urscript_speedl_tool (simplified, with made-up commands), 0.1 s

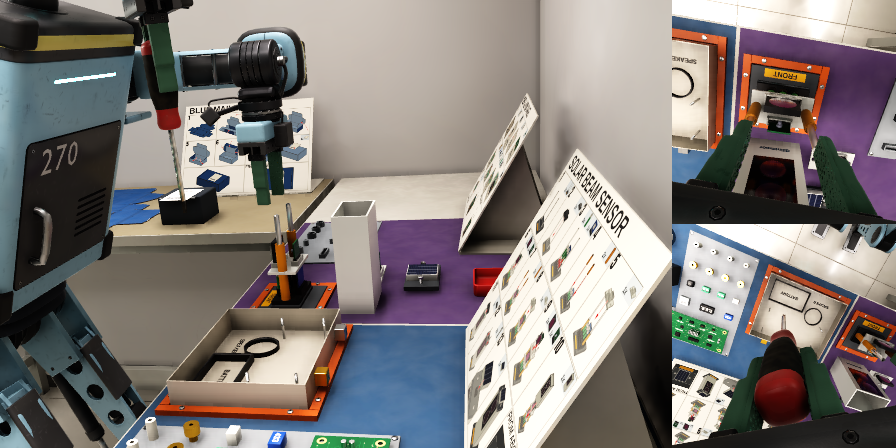R -200 28 751, 2 100 1, -41 0 91, 29. L -129 232 1030, 0 100 0, 27 0 96, 54. Base. Camera 428, -2 28 96, 100 9 0

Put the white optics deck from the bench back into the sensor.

right: speedl(in_tool([0.000, 0.000, 0.000, 0.00, 0.00, 0.00]), a=5)
right: rq_move(254)
left: speedl(in_tool([-0.036, 0.041, -0.027, 0.00, -0.01, 0.69]), a=5)
left: rq_move(126)
set_base([0.000, 0.000, 0.00])
